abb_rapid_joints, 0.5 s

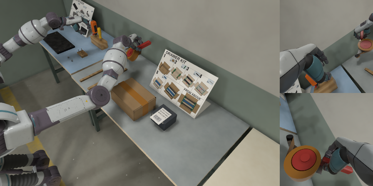R joints 103 -2 -51 50 19 -45 3, 1090 145 198, 58 -13 -80, 68 61 39, 15, tips 17 37 153, 29 72 154, 6 74 154. L joints 70 68 -20 101 58 -48 18, 838 511 273, 50 -4 -86, -86 7 -50, 36, tips 21 -30 153, 30 -86 155, 5 -86 154. Torso joints 390. Base. Camera 277 -881 1009, 44 55 -71, 78 -63 0
T_ROB_R: MoveAbsJ [102.8,-1.7,-51.4,50.3,19.3,-45.3,3.1], vmax, fine, tool0;
T_ROB_R: g_MoveTo 15.5;
T_ROB_R: Set_thumb [17.2,37.3,153.2];
T_ROB_R: Set_index [29.0,72.4,154.1];
T_ROB_R: Set_middle [6.0,73.9,153.6];
T_ROB_L: MoveAbsJ [69.8,67.6,-20.2,100.7,57.5,-47.9,18.0], vmax, fine, tool0;
T_ROB_L: g_MoveTo 36.0;
T_ROB_L: Set_thumb [21.4,-29.8,153.1];
T_ROB_L: Set_index [29.8,-86.3,154.7];
T_ROB_L: Set_middle [5.3,-86.1,154.4];
Set_torso [389.6];
Set_base [0.0,0.0,0.0];

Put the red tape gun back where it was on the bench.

T_ROB_R: MoveAbsJ [102.6,-1.1,-51.2,51.7,19.5,-46.2,3.3], vmax, fine, tool0;
T_ROB_R: g_MoveTo 0.0;
T_ROB_R: Set_thumb [26.1,75.3,138.2];
T_ROB_R: Set_index [28.9,52.2,145.5];
T_ROB_R: Set_middle [6.6,58.0,146.9];
T_ROB_L: MoveAbsJ [69.6,68.0,-20.0,101.4,57.3,-48.1,18.6], vmax, fine, tool0;
T_ROB_L: g_MoveTo 36.3;
T_ROB_L: Set_thumb [21.5,-29.9,153.0];
T_ROB_L: Set_index [30.1,-86.5,154.3];
T_ROB_L: Set_middle [5.3,-86.3,154.4];
Set_base [52.9,44.3,-0.1];
